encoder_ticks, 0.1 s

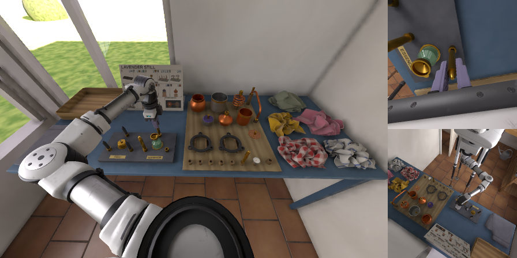R joints -72 93 86 96 -94 -94 65, 727 210 121, 0 0 -100, 100 0 0, 15. Torso joints 578. Base. Camera 249 2 608, 68 2 -74, 3 -100 0
1233,3107,3028,3144,982,982,2786,15,578,0,0,2048

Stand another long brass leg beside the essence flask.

1230,3099,3033,3151,993,991,2783,0,578,0,0,2048
